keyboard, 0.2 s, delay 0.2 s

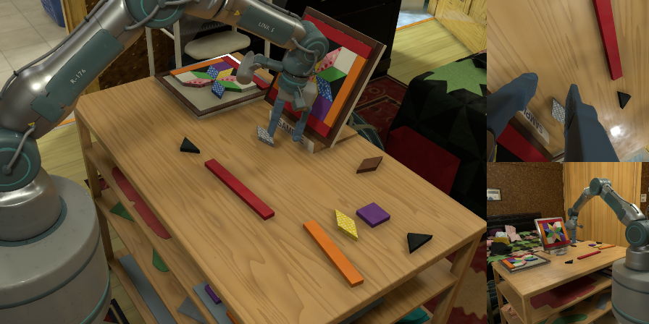R 89 740 1097, -24 97 4, -97 -24 9, 46. Base. Camera 840, 1 61 79, 100 -2 0

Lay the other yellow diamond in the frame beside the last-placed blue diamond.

> d27 f1 s48 q1
